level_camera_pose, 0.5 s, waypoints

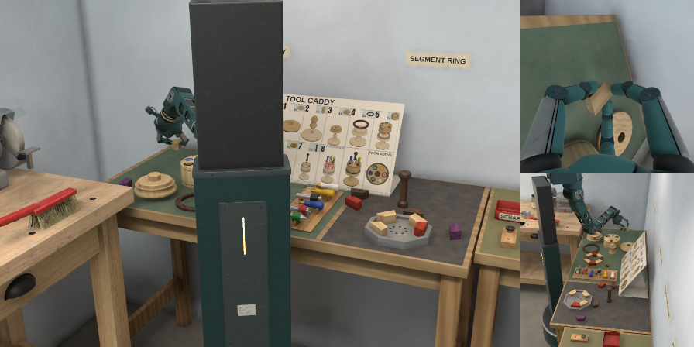R -312 655 2120, 10 71 70, 92 -34 21, 25, tips 0 -24 152, 13 8 150, -19 11 152. Base. Camera 760, -1 35 94, 100 2 0
R422664780510571570592466521025t500500500i500500500m500500500 B500500500

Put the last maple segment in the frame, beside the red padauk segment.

R462655759517572567595470507010t500505498m506496497
